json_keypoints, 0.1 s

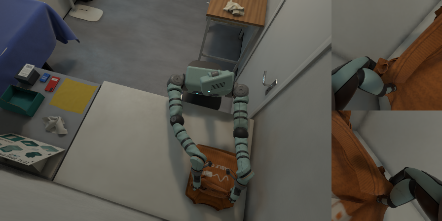R 814 -8 87, 14 1 -99, 99 7 14, 7, tips 13 26 105, 18 45 106, 3 46 107. L 842 195 87, 13 -1 -99, -98 13 -13, 6, tips 13 -27 105, 16 -47 106, 5 -46 106. Base. Camera 920 -181 1315, -41 -6 -91, -17 99 1
{"right": {"points": [796.9, -9.3, 205.7, 800.6, -9.3, 85.0, 827.1, -7.5, 88.8], "thumb": [13.0, 26.1, 105.0], "index": [17.8, 44.9, 106.1], "middle": [2.9, 46.2, 106.6]}, "left": {"points": [826.4, 196.6, 206.0, 829.3, 196.9, 85.3, 855.3, 193.3, 88.9], "thumb": [13.2, -27.5, 104.8], "index": [16.2, -46.7, 106.0], "middle": [5.2, -46.5, 106.0]}, "base": [0.0, 0.0, 0.000]}

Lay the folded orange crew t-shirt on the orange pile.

{"right": {"points": [799.3, -8.9, 205.2, 785.0, -10.3, 81.8, 847.9, -5.9, 90.9], "thumb": [13.0, 8.5, 104.0], "index": [17.3, 70.0, 104.5], "middle": [3.9, 66.0, 105.0]}, "left": {"points": [829.0, 196.5, 203.6, 813.2, 199.3, 80.3, 877.2, 190.5, 89.1], "thumb": [12.6, -8.4, 103.9], "index": [17.3, -70.6, 104.5], "middle": [3.3, -68.9, 104.5]}, "base": [0.3, 0.2, 0.000]}
